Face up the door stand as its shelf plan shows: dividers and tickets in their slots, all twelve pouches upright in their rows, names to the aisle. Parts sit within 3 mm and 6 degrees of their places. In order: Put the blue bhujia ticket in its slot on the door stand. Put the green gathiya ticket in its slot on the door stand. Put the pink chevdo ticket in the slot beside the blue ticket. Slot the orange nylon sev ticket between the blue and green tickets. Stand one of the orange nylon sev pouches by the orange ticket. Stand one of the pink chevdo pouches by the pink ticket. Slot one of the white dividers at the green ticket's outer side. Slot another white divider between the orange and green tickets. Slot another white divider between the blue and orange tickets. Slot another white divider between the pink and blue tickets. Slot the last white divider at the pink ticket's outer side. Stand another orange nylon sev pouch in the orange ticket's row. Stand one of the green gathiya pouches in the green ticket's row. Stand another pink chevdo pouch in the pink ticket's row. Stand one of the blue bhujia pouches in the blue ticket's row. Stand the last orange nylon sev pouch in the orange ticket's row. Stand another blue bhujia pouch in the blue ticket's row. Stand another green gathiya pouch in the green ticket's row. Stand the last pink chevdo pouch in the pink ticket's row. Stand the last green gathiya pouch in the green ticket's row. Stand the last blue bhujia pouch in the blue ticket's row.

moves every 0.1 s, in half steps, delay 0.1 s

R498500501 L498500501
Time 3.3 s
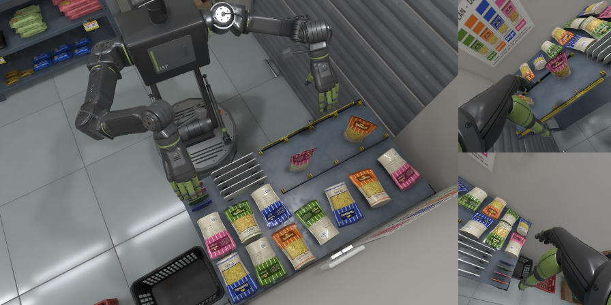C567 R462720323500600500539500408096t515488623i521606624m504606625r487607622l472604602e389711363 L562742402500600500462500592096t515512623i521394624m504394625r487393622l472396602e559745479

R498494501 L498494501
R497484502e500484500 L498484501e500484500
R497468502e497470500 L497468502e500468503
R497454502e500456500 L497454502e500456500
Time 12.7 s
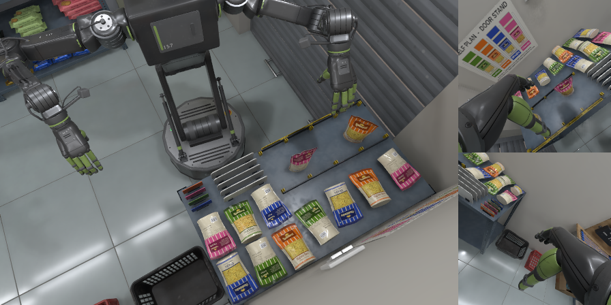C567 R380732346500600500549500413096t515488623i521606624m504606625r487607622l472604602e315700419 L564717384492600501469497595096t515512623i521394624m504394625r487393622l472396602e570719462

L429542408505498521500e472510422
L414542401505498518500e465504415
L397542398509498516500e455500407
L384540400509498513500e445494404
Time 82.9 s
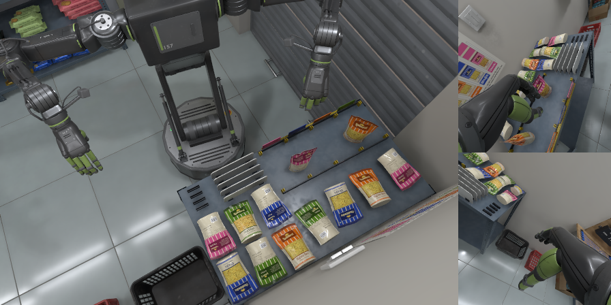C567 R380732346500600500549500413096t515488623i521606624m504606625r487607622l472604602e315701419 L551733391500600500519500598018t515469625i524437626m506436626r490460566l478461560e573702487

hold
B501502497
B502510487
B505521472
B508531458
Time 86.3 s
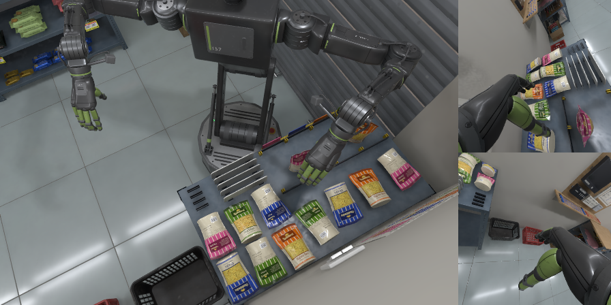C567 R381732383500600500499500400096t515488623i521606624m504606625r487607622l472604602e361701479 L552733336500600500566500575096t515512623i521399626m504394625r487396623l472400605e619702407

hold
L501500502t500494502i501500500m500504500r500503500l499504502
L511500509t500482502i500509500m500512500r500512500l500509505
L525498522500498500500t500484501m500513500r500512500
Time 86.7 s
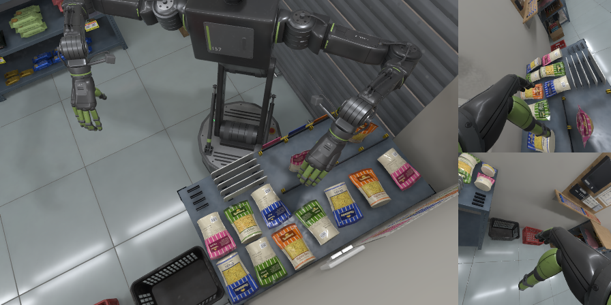C567 R381732383500600500499500400096t515488623i521606624m504606625r487607622l472604602e361701479 L552733336500600500566500575096t515511623i521399626m504395625r487394622l472398604e619702407

L544502538500496500500t500489500i500507499m500512500r500511500l501509503
L558508552500496500500t500490499i500508499m500512500r500512500l500512502
L573514563500496500500t500488500i500510500m500512500r500512500l500512501
L584516571500494500500t500494500i500511500m500512500r500512500
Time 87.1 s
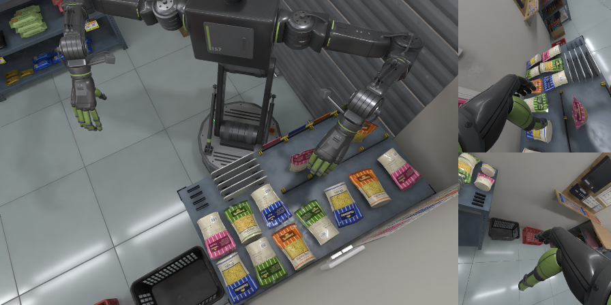C567 R381732383500600500499500400096t515488623i521606624m504606625r487607622l472604602e361701479 L560733343500600500564500576066t515493624i521411626m504411625r487411622l473413610e623702419

L587518576501494502500t500496500i500504500m500505500r500505500l500501499
L588522577501494502500t500498500i500505500m500504500r500504500l500500499e504506621
L588524577502496499500t500495500m500501500e494510617
L589526575502496499500t500499500m500501500e487508607
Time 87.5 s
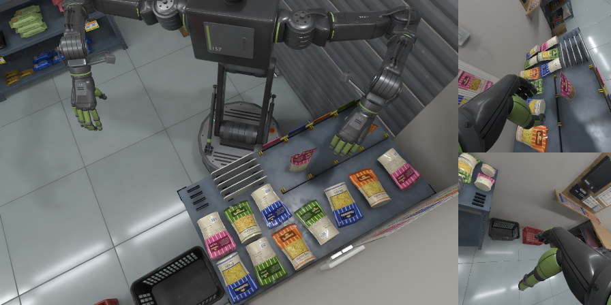C567 R381732384500600500499500400096t515488623i521606624m504606625r487607622l472604602e361701479 L579737359500600500561500579049t515485624i521421626m504422625r487421622l473420609e626702445

L586528574502494499500e477508599
L584528571500494500500e472512590
L575528562501494502500e474514574
L564528553e477512555
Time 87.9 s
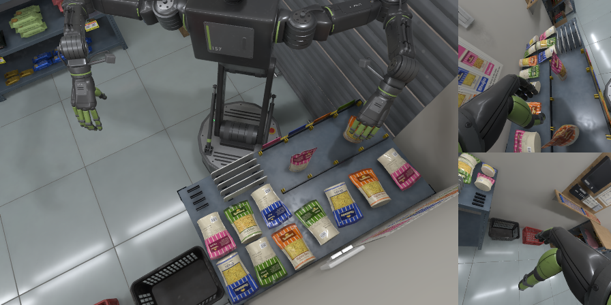C567 R381732384500600500499500400096t515488623i521606624m504606625r487607622l472604602e361701479 L598743375500600500558500582046t515483624i521423626m504423625r487422622l473421609e621704467

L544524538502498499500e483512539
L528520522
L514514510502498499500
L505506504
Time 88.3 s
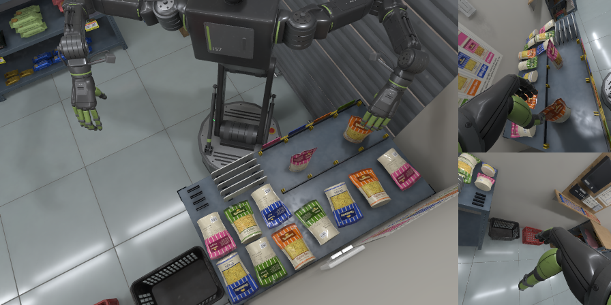C567 R381732384500600500499500400096t515488623i521606624m504606625r487607622l472604602e361702479 L608748384500600500556500583046t515483624i521423626m504423625r487422622l473421609e617707476

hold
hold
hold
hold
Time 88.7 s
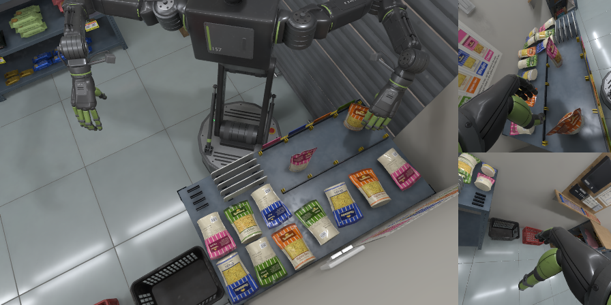C567 R381732384500600500499500400096t515488623i521606624m504606625r487607622l472604602e361701479 L609749385500600501555500583046t515483624i521423626m504423625r487422622l473421609e617707477

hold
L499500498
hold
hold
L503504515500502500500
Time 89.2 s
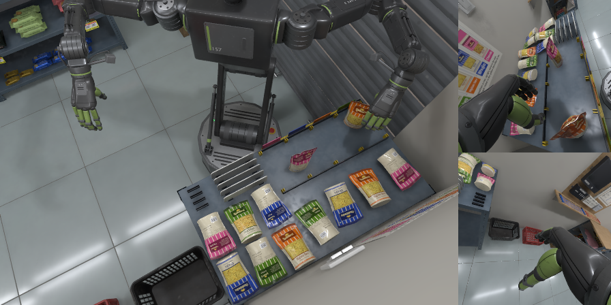C567 R381732384500600500499500400096t515488623i521606624m504606625r487607622l472604602e361701479 L609749385500600501555499583046t515483624i521423626m504423625r487422622l473421609e617707477

L507508534
L510512549500502500500
L513514557500504500500
L513512554
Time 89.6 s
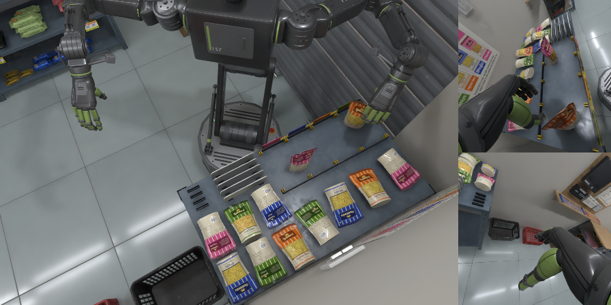C567 R381732384500600500499500400096t515488623i521606624m504606625r487607622l472604602e361701479 L610751393500600501557499582046t515483624i521423626m504423625r487422622l473421609e614708482

L509512545500502500500
L505524528
L504536512
L501546502
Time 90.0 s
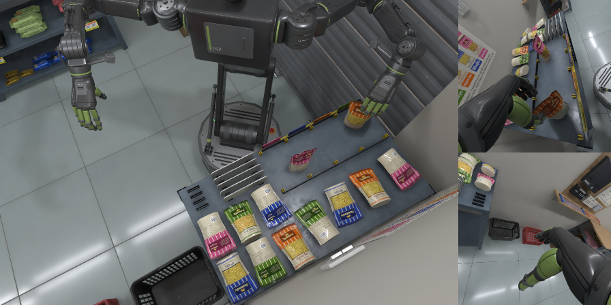C567 R381732384500600500499500400096t515488623i521606624m504606625r487607622l472604602e361701479 L612755401500600500558500581046t515483624i521423626m504423625r487422622l473421609e608710490

L500552500
L502546499e497520500
L502534499
L499520498
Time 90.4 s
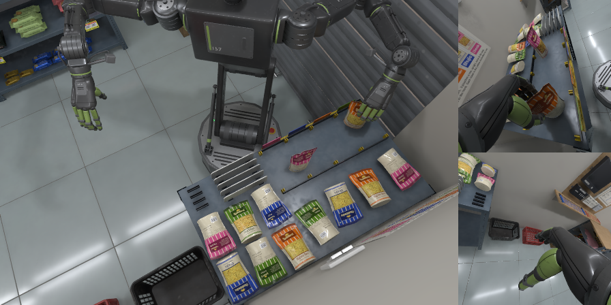C567 R381732384500600500499500400096t515488623i521606624m504606625r487607622l472604602e361701479 L612764401500600500558500581046t515483624i521423626m504423625r487422622l473421609e608713490

hold
hold
hold
Lt501485500i501508500m500507501
Lt501485501i502506501m499507502
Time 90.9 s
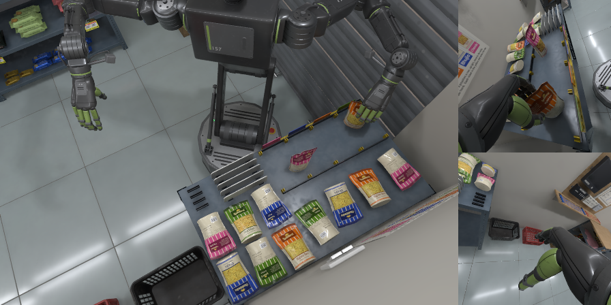C567 R381732384500600500499500400096t515488623i521606624m504606625r487607622l472604602e361701479 L612766401500600500558500582046t515483624i521423626m504423625r487422622l473421609e607714490

Lt501485500i501506501m499507502
Lt501488500i500506501m500507502
Li499506500m500508500
Li499507500m501510499
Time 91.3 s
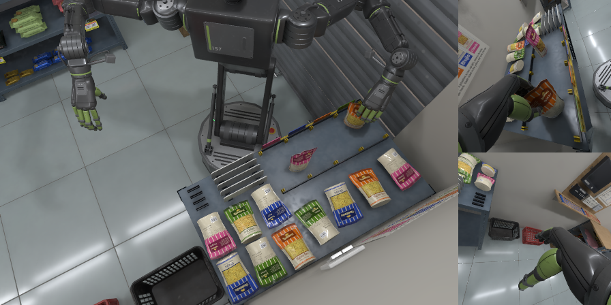C567 R381732384500600500499500400096t515488623i521606624m504606625r487607622l472604602e361701479 L612766401500600500558500582020t517466625i522431627m503431628r487422622l473421609e607714490

Li499508499m501511497
Lt500498499i500509499
Li500509498
Lm500503499
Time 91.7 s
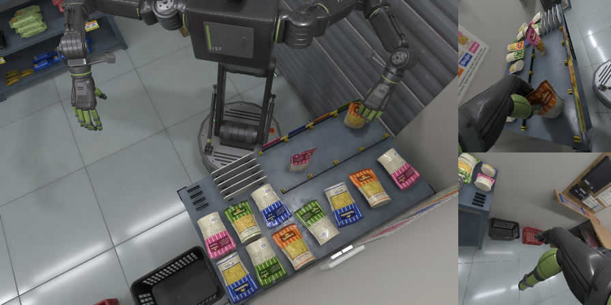C567 R381732384500600500499500400096t515488623i521606624m504606625r487607622l472604602e361701479 L612766401500600500558500582008t517464625i521439627m504442626r487422622l473421609e607714490

hold
hold
hold
hold
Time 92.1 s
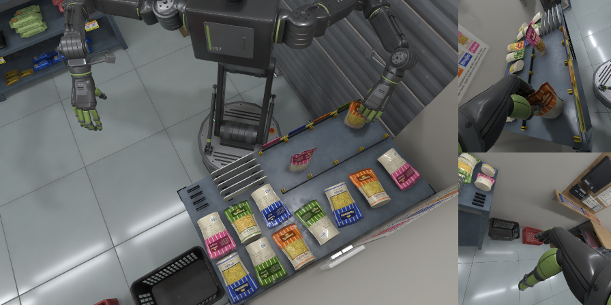C567 R381732384500600500499500400096t515488623i521606624m504606625r487607622l472604602e361701479 L612766401500600500558500582005t517464625i522443626m504445625r487422622l473421609e607714490

L500482500
L500464500
L498458501
L497464502500502500500
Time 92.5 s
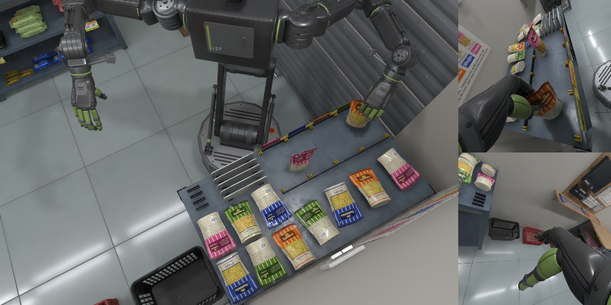C567 R381732384500600500499500400096t515488623i521606624m504606625r487607622l472604602e361701479 L612762401500600500558500581005t517464625i522443626m504445625r487422622l473421609e608713490

L497478509
L493490515501504502500
L490496517501510502500e494482512
L487496516500516500500e497464507
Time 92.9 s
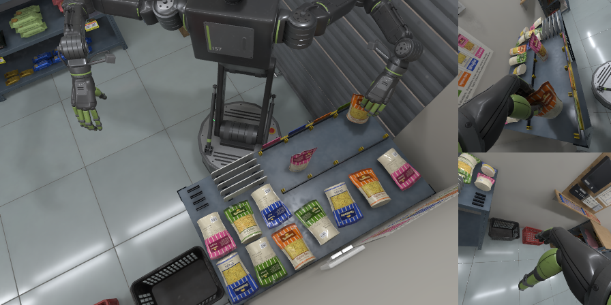C567 R381732384500600500499500400096t515488623i521606624m504606625r487607622l472604602e361701479 L611757403500600501559500580005t517464625i522443626m504445625r487422622l473421609e607711492

L483494517500530500500e503472500
L477494519500544500500
L476494514500554500500
L476492507501560502500
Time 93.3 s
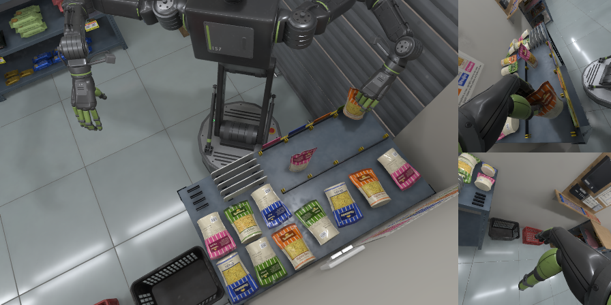C567 R381732384500600500499500400096t515488623i521606624m504606625r487607622l472604602e361701479 L608756407500600500575500566004t517464625i522443626m504445625r487422622l473421609e607706492

L478494500501560502500
L481496497500560500500
L479496495500560500500
L479496495501560502500
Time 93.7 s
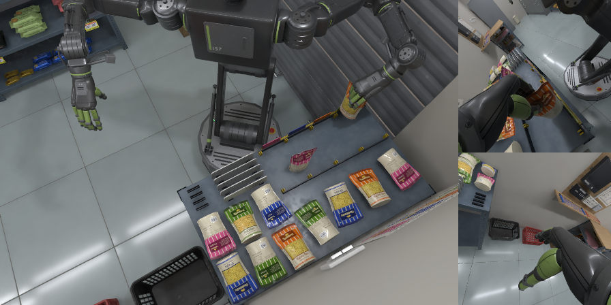C567 R381732384500600500499500400096t515488623i521606624m504606625r487607622l472604602e361701479 L603754408500600500597500526004t517463625i522443626m504445625r487422622l473421609e613706483

L480496492503560500500
L480498489502560499500
L481498487500560500500e525502441
L481498487500560500500e523500438
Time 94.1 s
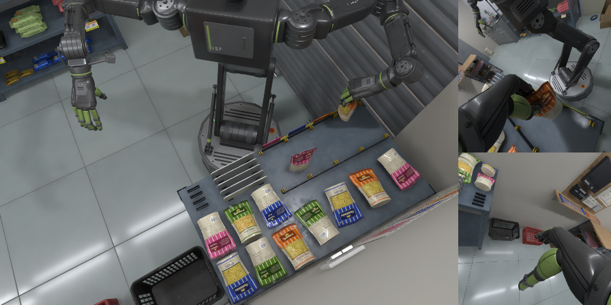C567 R381732384500600500499500400096t515488623i521606624m504606625r487607622l472604602e361701479 L598754407500600500598500481004t517463625i522443626m504445625r487422622l473421609e619705471

L480500485500558500500e521482436
L476500483500560500500e515478431
L476500480500560500500
L475502478500558500500
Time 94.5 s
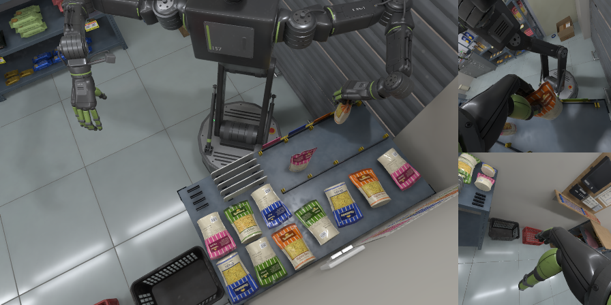C567 R381732384500600500499500400096t515488623i521606624m504606625r487607622l472604602e361701479 L594753404500600500579500439004t517463625i522443626m504445625r487422622l473421609e624702457

L474504477500554500500
L473506475500550500500
L474508474500542500500
L473512475500530500500
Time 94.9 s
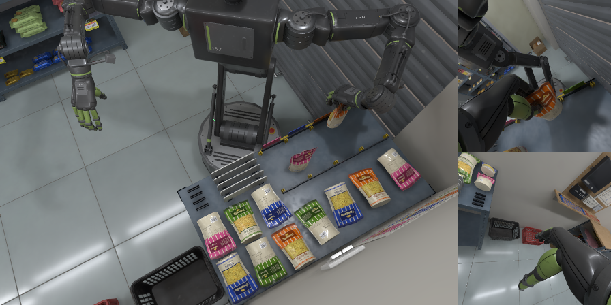C567 R381732384500600500499500400096t515488623i521606624m504606625r487607622l472604602e361701479 L588754399500600500548500412004t517463625i522443626m504445625r487422622l473421609e626702442

L479520483500516500500
L485526493500508500500
L493530500
L495530503
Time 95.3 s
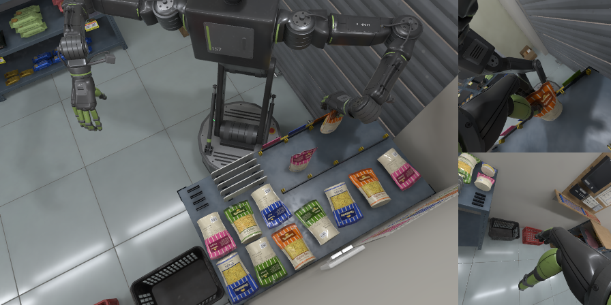C567 R381732383500600500499500400096t515488623i521606624m504606625r487607622l472604602e361701479 L584758395500600500534500406004t517463625i522444626m504445625r487422622l473421609e625702433

L498518504
hold
hold
hold
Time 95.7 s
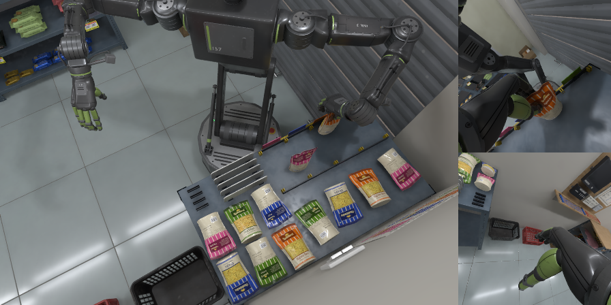C567 R381732384500600500499500400096t515488623i521606624m504606625r487607622l472604602e361701479 L583762395500600500534500406004t517463625i522444626m504445625r487422622l473421609e625702432

hold
hold
L501500502
hold
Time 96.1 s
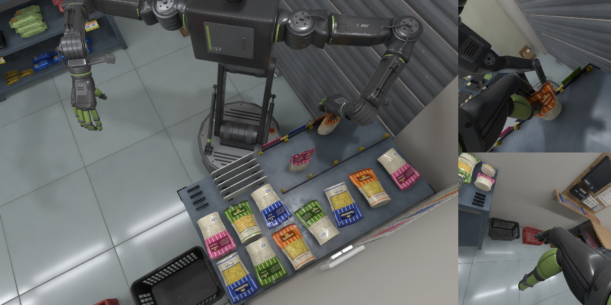C567 R381732384500600500499500400096t515488623i521606624m504606625r487607622l472604602e361701479 L583762395500600500534500406004t517463625i522444626m504445625r487422622l473421609e625702432

hold
hold
hold
hold
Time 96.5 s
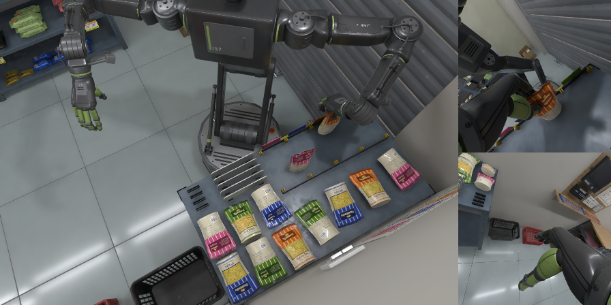C567 R381732384500600500499500400096t515488623i521606624m504606625r487607622l472604602e361701479 L583762395500600500534500406004t517463625i522444626m504445625r487422622l473421609e625702432

hold
hold
hold
hold
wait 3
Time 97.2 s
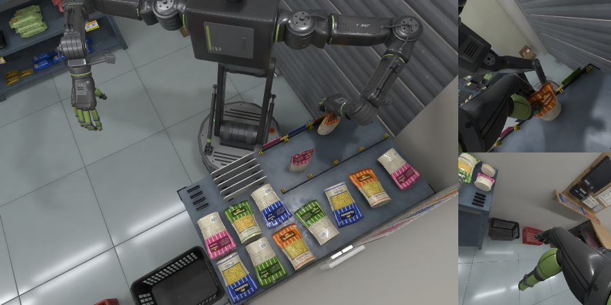C567 R381732384500600500499500400096t515488623i521606624m504606625r487607622l472604602e361701479 L583762395500600500534500406004t517463625i522444626m504445625r487422622l473421609e625702432

hold
L500502500502500499500
L500504503504500495500
L501508504504502492500
L501510504505504489500
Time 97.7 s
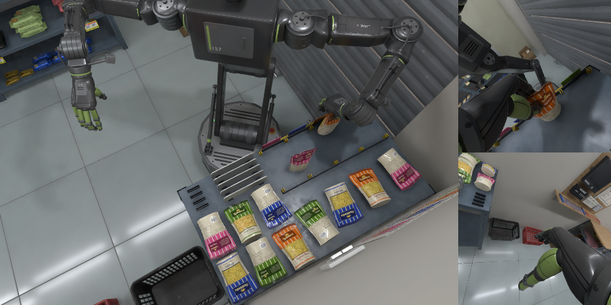C567 R381732384500600500499500400096t515488623i521606624m504606625r487607622l472604602e361701479 L583763396502600502534501406004t517463625i521444626m504445625r487422622l473421609e625702432

L501512504506504488500
L501514504
L500516503502502496500
L500510503
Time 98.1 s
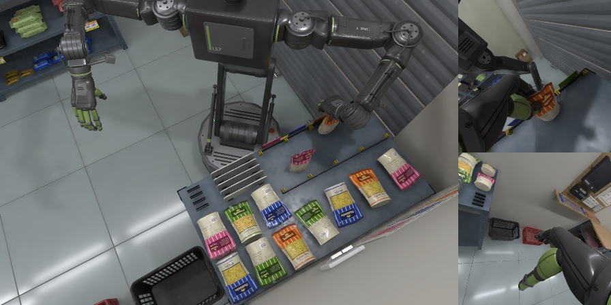C567 R381732383500600500499500400096t515488623i521606624m504606625r487607622l472604602e361701479 L584766397508600505532502405004t517463625i521444626m504445625r487422622l473421609e625703428

hold
hold
hold
Lt498512499i499487500m500487500r500509500l500509501
L500498500t498524499i499474499m500476500r500500499l500500501
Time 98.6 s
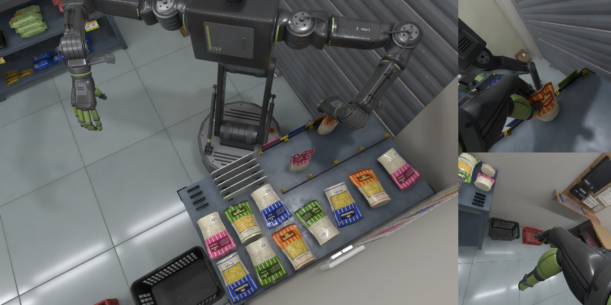C567 R381732384500600500499500400096t515488623i521606624m504606625r487607622l472604602e361701479 L584767397509599505531502405004t517464625i521444625m504445625r487423622l473421609e625703428

L500482500t498521499i499479499m500480500r500498500
L500462500t500510500i500491500m500490500
L500444500t500501500m500498500
L500438500
